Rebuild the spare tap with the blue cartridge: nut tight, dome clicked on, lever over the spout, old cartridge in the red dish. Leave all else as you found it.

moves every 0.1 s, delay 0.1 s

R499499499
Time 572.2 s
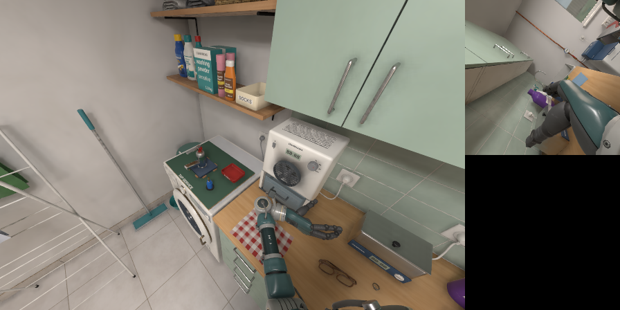C540 R584630322597490523522492403096t515488623i521606624m504606625r487607622l472604602e534640255 E486540

E510503
E535511
E566520
E586527
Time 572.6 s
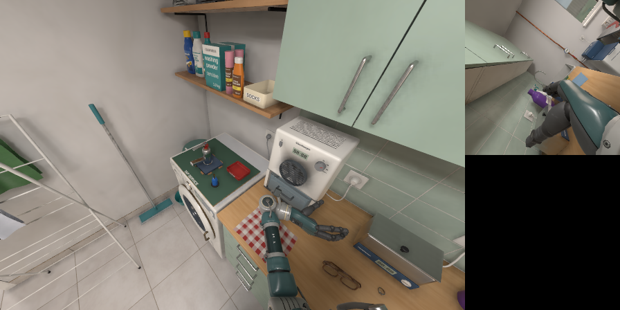C542 R591629315598490515514491401096t515488623i521606624m504606625r487607622l472604602e536639253 E491542

E586527
E563520
hold
hold
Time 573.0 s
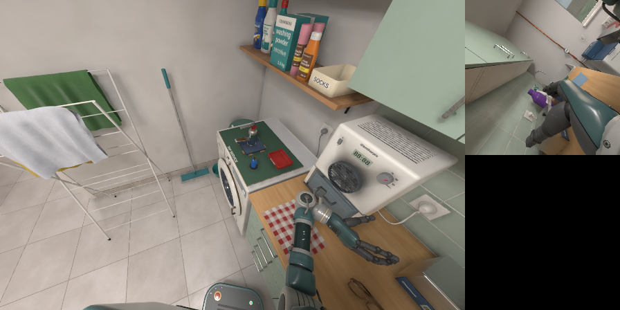C547 R614627282598490482481491402096t515488623i521606624m504606625r487607622l472604602e541637241 E510548

hold
hold
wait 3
B501502499
B503506495
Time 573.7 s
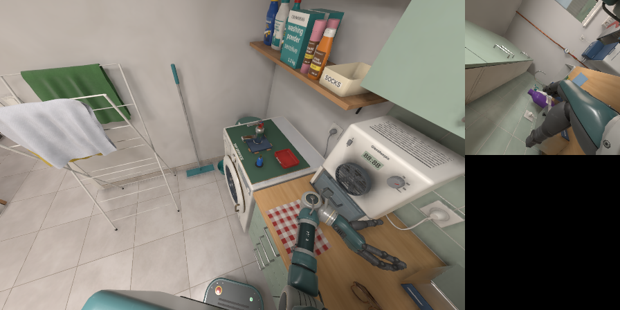C548 R615627279597490479478491403096t515488623i521606624m504606625r487607622l472604602e541637240 E512548

B507512491
B510518486
B514524482
B516530478
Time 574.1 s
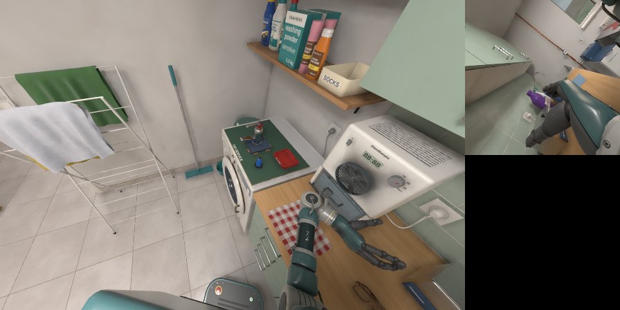C548 R615627279597490479478491403096t515488623i521606624m504606625r487607622l472604602e540637241 E512548

B519534475
B522538471
B525543468
B527547465
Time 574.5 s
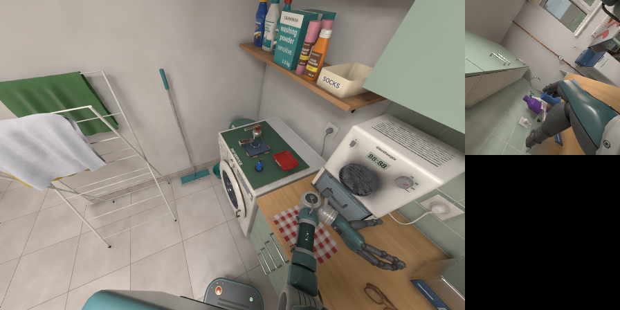C548 R615627279597490479478492403096t515488623i521606624m504606625r487607622l472604602e541637241 E512548

B529550462
B532553459
R499500499 B533556457
B535558455
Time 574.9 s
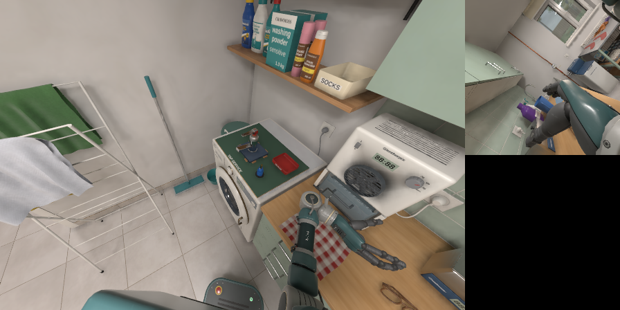C548 R615627279597490479478492403096t515488623i521606624m504606625r487607622l472604602e541637241 E512548

B536560454
B536562453
B536562453
B537562452
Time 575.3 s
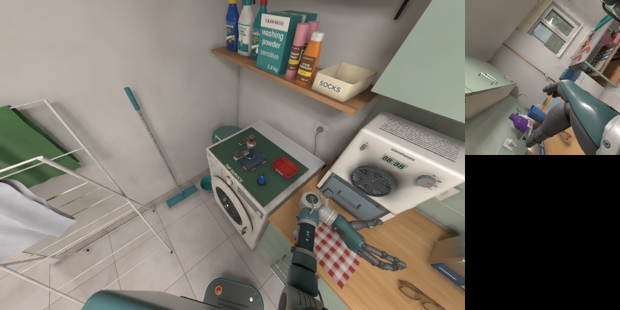C548 R615627279597490479478491403096t515488623i521606624m504606625r487607622l472604602e541637240 E512548

B538562452
B537562453
B536560454
B534558455
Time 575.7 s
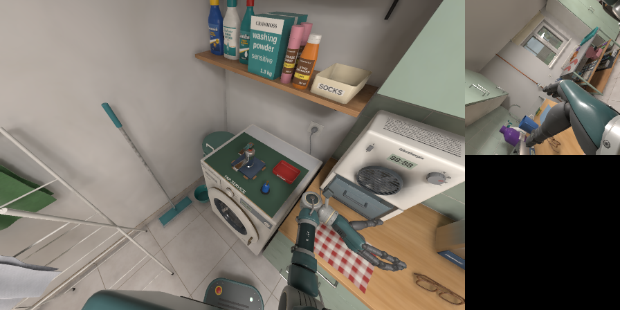C548 R615627279597490479478491403096t515488623i521606624m504606625r487607622l472604602e542637240 E512548

B533556457
B531554459
B530550462
B527547465
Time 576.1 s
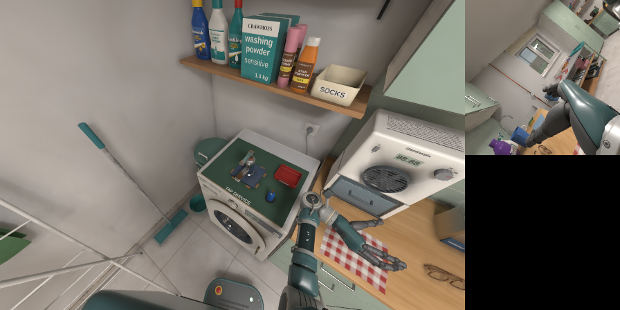C548 R616627279597490479478491403096t515488623i521606624m504606625r487607622l472604602e542637240 E512548

B525543468
B522539470
B519534474
B516529478
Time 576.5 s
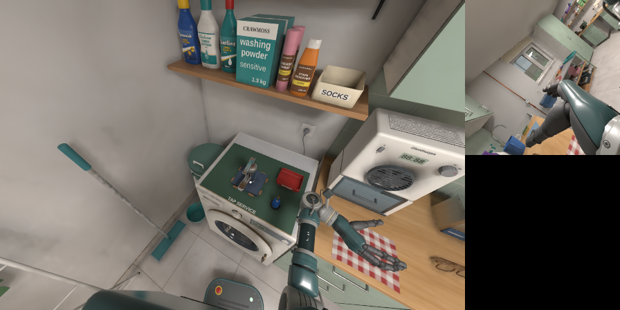C548 R616627279597490479478491403096t515488623i521606624m504606625r487607622l472604602e542637240 E512548

B513523482
B510518486
B507512491
B504507495
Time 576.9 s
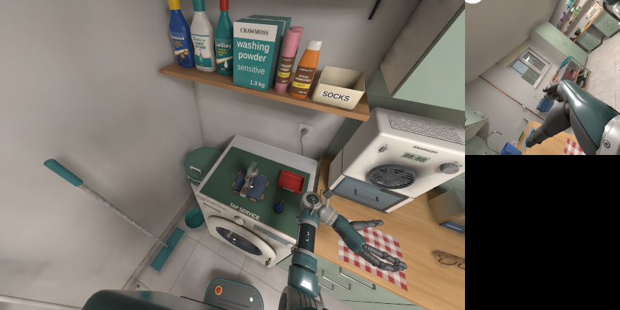C548 R616627279597490479478491403096t515488623i521606624m504606625r487607622l472604602e542637240 E512548

hold
hold
hold
hold
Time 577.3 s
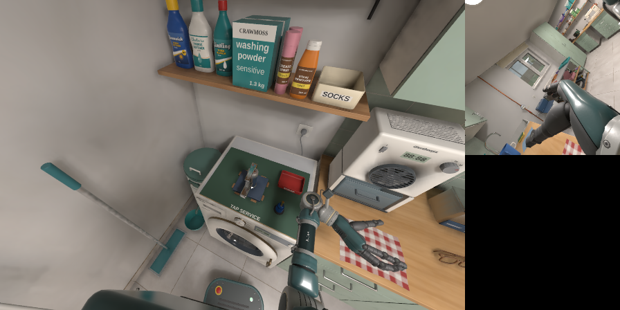C548 R615627279597490479478491403096t515488623i521606624m504606625r487607622l472604602e541637240 E512548

hold
hold
R500499499500499500500
R504497499499497499500
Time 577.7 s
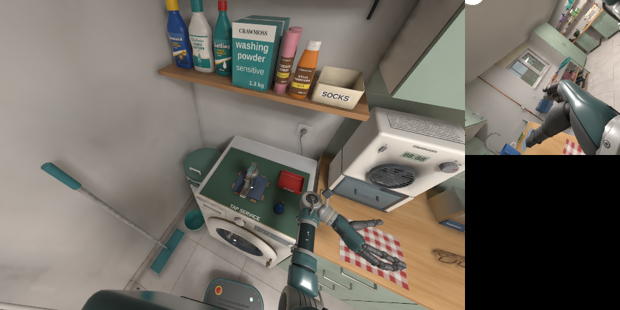C548 R615627279597490479478491403096t515488623i521606624m504606625r487607622l472604602e541637240 E512548

R509494500498494498500
R514491502498490497500
R518488504496486496500e510502483
R520484506495483495500e511501479
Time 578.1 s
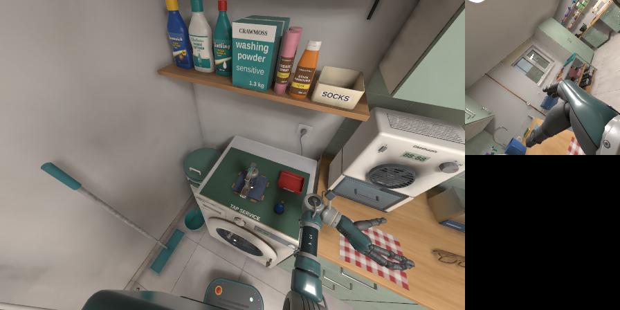C548 R620625280598487488487490401096t515488623i521606624m504606625r487607622l472604602e544638236 E512548

R520480510493479494500e515501474
R518478516492476493500e518499470
R513476521490473492500e519498467
R505475526488470492500e520495464
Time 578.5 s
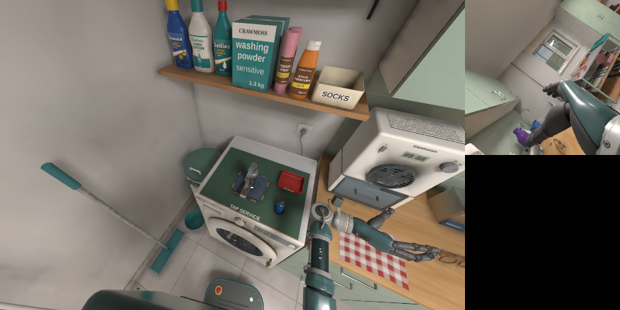C548 R629616286596479520516480403096t515488623i521606624m504606625r487607622l472604602e550638226 E512548

R495475531486467492500e522493462
R482474539484465490500e526489463
R462463556481464483500
R442448570482469473500e551484503
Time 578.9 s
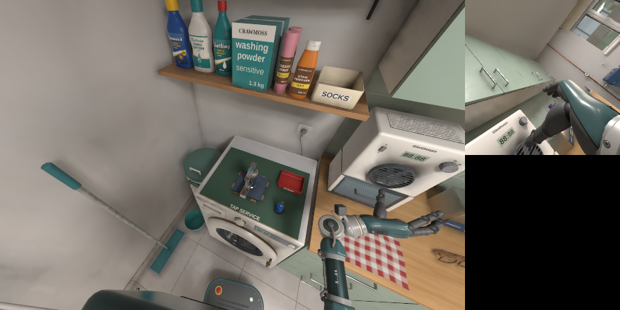C548 R626605303572477566553457427096t515488623i521606624m504606625r487607622l472604602e559635211 E512548

R430442571485477464500e558481524
R427448560487483459500e558476530
R429459545489488458500e556470528
R434471531491491458500e552465525
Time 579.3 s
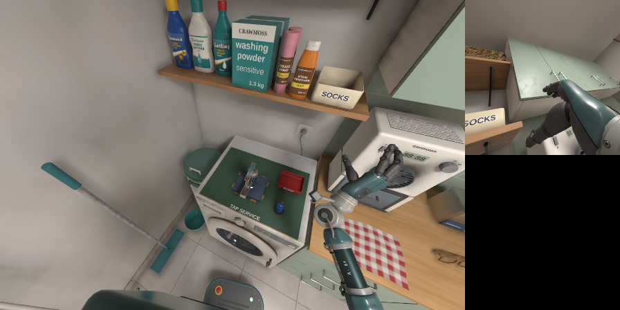C548 R598583332530473591543418462096t515488623i521606624m504606625r487607622l472604602e581627217 E512548

R441482520493493459500e547463520
R451492512495496461500e541462516
R462500507496498464500e535463512
R472505504497499468500e529465508
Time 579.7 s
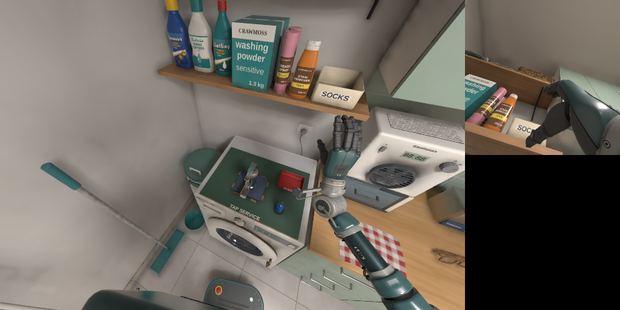C548 R572575343506474597491404475096t515488623i521606624m504606625r487607622l472604602e600613226 E512548

R480507501498500473500e524469505
R487507500499500478500e519474503
R491506499499500484500e513481502
R495504499499500490500e509487500
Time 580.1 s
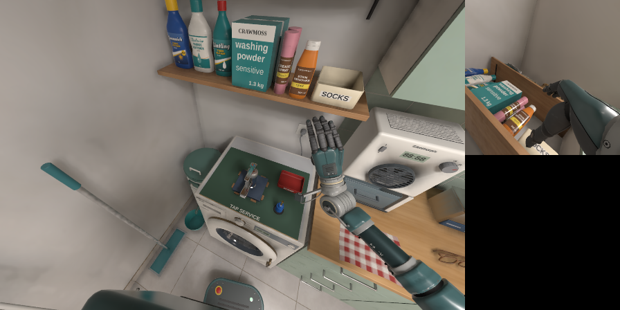C548 R562578345496478598453414479096t515488623i521606624m504606625r487607622l472604602e610601229 E512548

R497501498500500495500e505492500
hold
R498499499
hold
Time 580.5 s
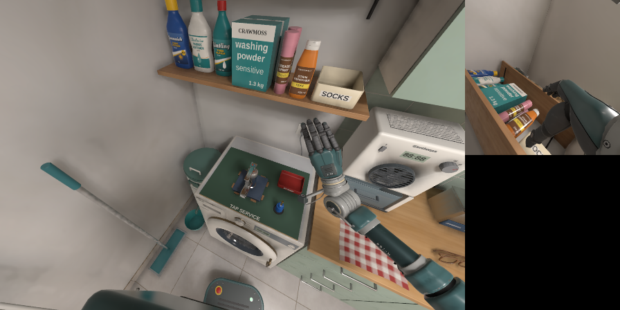C548 R561579344495479598445419480096t515488623i521606624m504606625r487607622l472604602e612597229 E512548

hold
hold
hold
R497499498
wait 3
R498499499500500499500
R497499501
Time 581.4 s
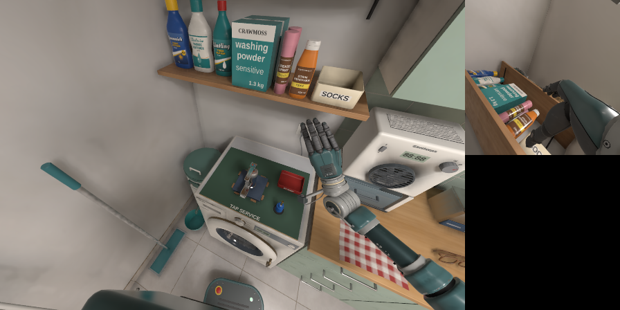C548 R561579344494479598445419480096t515488623i521606624m504606625r487607622l472604602e612597229 E512548

R495499503499501498500
R492500507499502497500
R489499511499502495500e499501510
R486498514498503493500e499499514
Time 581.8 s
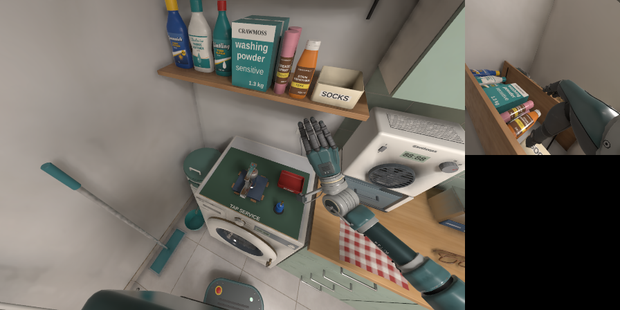C548 R560579346495480598443420481096t515488623i521606624m504606625r487607622l472604602e611598230 E512548

R482497517497503492500e498499516
R477497518497502490500e497500519
R474497520497502488500e497499523
R469496521497502485500e496497526
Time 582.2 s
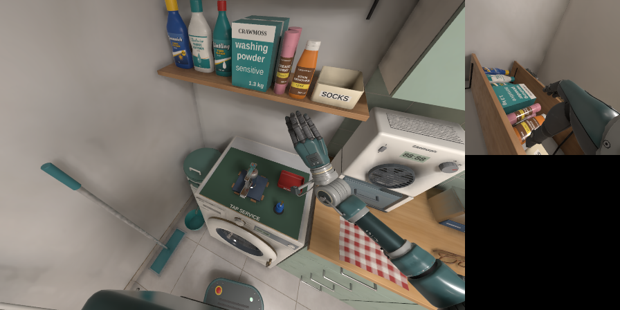C548 R553579354497485599433427487096t515488623i521606624m504606625r487607622l472604602e610599238 E512548

R464495521497501483500e495495529
R459494519498499480500e494492532
R455493517499498477500e494489534
R452492514500496474500e493484537
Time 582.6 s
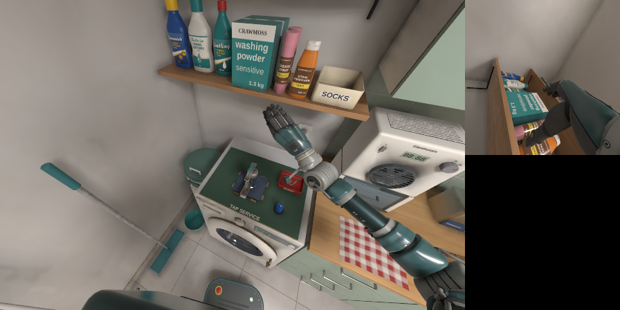C548 R538577363495489599416446490096t515488623i521606624m504606625r487607622l472604602e607598250 E512548

R448492510501494472500e493480539
R446492505503493469500e492474540
R445493500505491466500e491469540
R447494495507489463500e490463539
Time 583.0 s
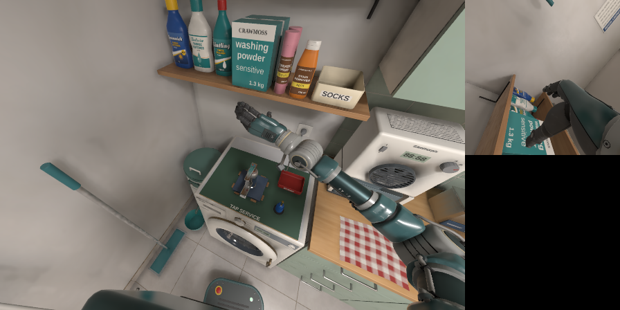C548 R516574369484492598403485483096t515488623i521606624m504606625r487607622l472604602e603592267 E512548

R449496489508487461500e489458538
R453498485510485459500e487454536
R460501482511483458500e484454532
R468502480511482457500e482452528
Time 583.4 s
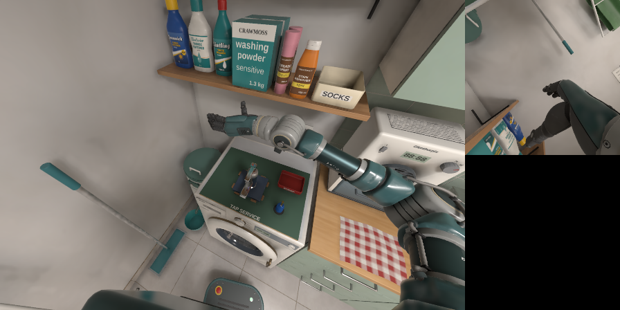C548 R494573365462495593416543468096t515488623i521606624m504606625r487607622l472604602e597575283 E512548

R476504479511481456500e481449524
R485505479511481455500e479446520
R495504480511481455500e479449515
R503503482509481456500e478449510
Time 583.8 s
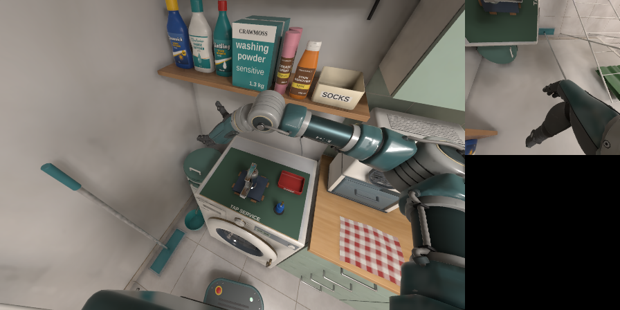C548 R483575356440513579472589464096t515488623i521606624m504606625r487607622l472604602e589553294 E512548

R510500483508482457500e477448506
R517498485506484457500e477452502
R522494486504485458500e477454498
R524490487502487460500e477456495
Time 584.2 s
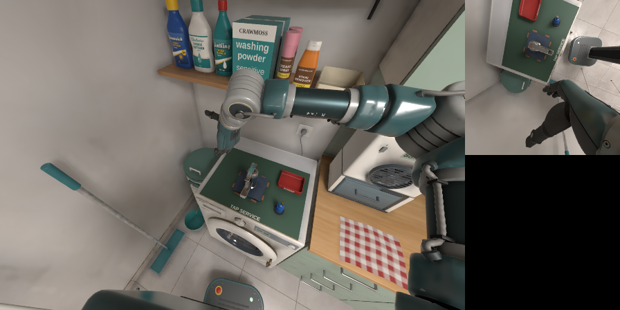C548 R488578348440545566541588477096t515488623i521606624m504606625r487607622l472604602e580531296 E512548

R526486488501490463500e478460493
R526484489500492466500e480464491
R525482490499493469500e480469490
R523481490498495472500e482473490
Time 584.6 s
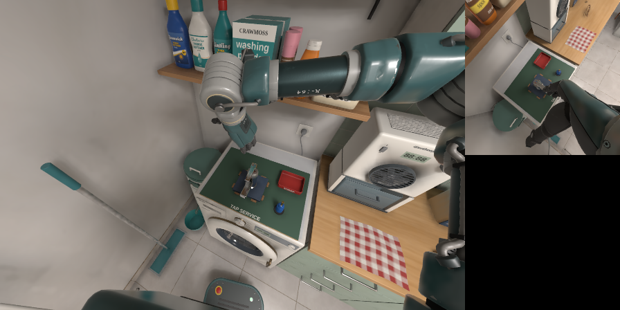C548 R501573343463573558585552489096t515488623i521606624m504606625r487607622l472604602e571513293 E512548

R521481491498497475500e483477491
R518482491498499479500e485480491
R514484492498500483500e488484492
R510487493498500486500e490489494
